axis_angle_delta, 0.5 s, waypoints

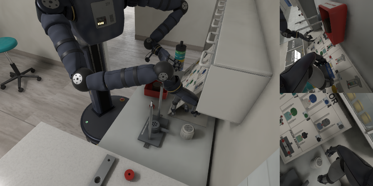R 665 -27 132, 13 -13 -98, 69 73 -1, 72, tips 15 3 125, 24 90 125, 6 90 125, -10 40 66, -21 39 59. L 419 262 114, 74 59 -34, -62 78 0, 49, tips 16 -14 125, 20 -78 125, 4 -78 125, -12 -77 122, -27 -76 109. Camera 865 -474 661, -53 51 -68, 69 72 0

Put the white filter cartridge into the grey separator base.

right position: 3.4 0.7 -5.5; rotation: -0.03 -0.25 0.97 1.3; gripper: 7.2; thumb: 0.0 -0.1 0.0; index: 0.0 0.0 0.0; middle: 0.0 0.0 0.0; ring: 0.0 0.0 0.0; little: 0.0 0.0 -0.1
left position: 0.0 0.1 0.0; gripper: 3.5; thumb: -0.1 -3.1 -0.7; index: 0.1 1.6 -0.3; middle: 0.1 0.8 -0.2; ring: 0.1 0.4 -0.1; little: 0.1 0.2 0.0
